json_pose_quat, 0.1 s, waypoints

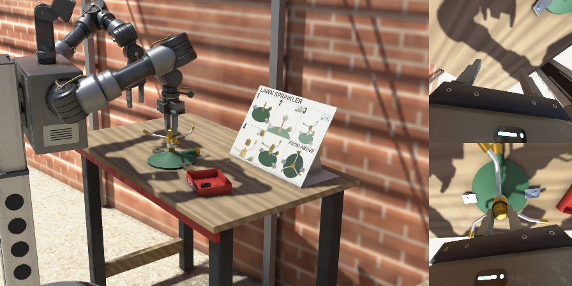R 477 -65 964, 0 0 -100, 32 -95 0, 29. L 427 211 1017, 0 0 -100, -76 -65 0, 81. Base. Camera -283 -2042 1619, 41 86 -32, 90 -43 0
{"right": {"position": [0.477, -0.065, 0.964], "rotation": [0.001, -0.986, -0.164, 0.000], "gripper": 0.029}, "left": {"position": [0.427, 0.211, 1.017], "rotation": [0.001, -0.909, 0.417, -0.001], "gripper": 0.081}, "base": [0.000, 0.000, 0.000]}

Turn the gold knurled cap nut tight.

{"right": {"position": [0.477, -0.064, 0.965], "rotation": [0.000, -0.986, -0.166, 0.000], "gripper": 0.000}, "left": {"position": [0.427, 0.211, 1.016], "rotation": [0.003, -0.910, 0.415, 0.001]}, "base": [0.000, 0.000, -0.001]}
